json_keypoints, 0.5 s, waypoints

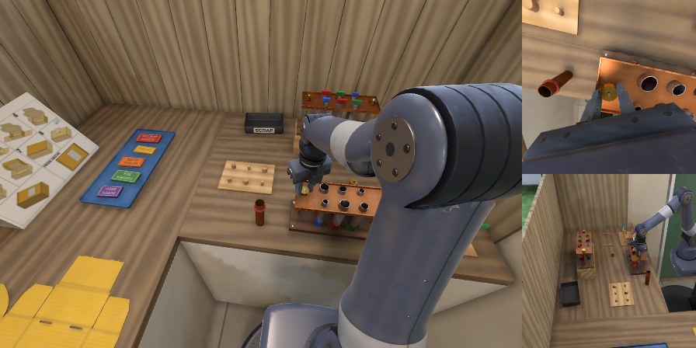R 459 107 157, 0 0 -100, 50 -86 0, 30. Base. Camera 18 167 702, 66 11 -74, 17 -99 0
{"arm": {"points": [459.4, 107.0, 276.9, 447.0, 128.6, 156.9, 472.0, 85.6, 156.9]}, "base": [0.0, 0.0, 0.000]}

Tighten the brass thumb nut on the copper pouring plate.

{"arm": {"points": [459.6, 107.5, 275.2, 444.5, 131.2, 155.2, 474.6, 83.7, 155.2]}, "base": [0.0, 0.2, 0.000]}
